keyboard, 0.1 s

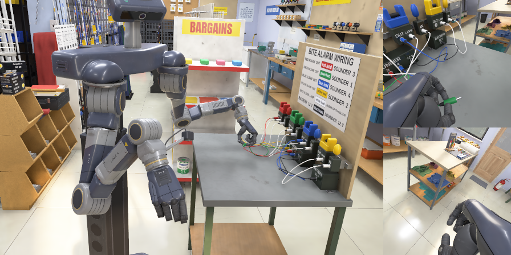R -5 477 669, 25 97 8, 32 0 -95, 8, tips 17 30 106, 18 63 108, 7 44 74, -10 40 66, -21 39 60. L 290 591 1431, -29 86 -41, -88 -7 47, 0, tips 18 -36 106, 19 -57 107, 7 -45 63, -10 -43 56, -22 -42 52. Base. Camera 661, 2 33 94, 100 -5 0

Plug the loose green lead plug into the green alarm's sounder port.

L> d6 r3 w5 q4 j1 x1 index 0 1 -1
